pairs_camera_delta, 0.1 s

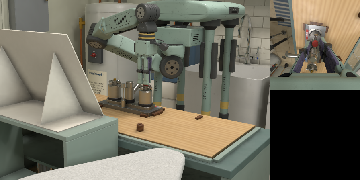R 41 -42 1423, -2 98 22, -50 18 -85, 28. Camera 412, 2 -98 -22

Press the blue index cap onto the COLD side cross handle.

position x=-7 y=-16 z=-1 rotation rx=-0.1 ry=+0.0 rz=+0.0 grip=+7
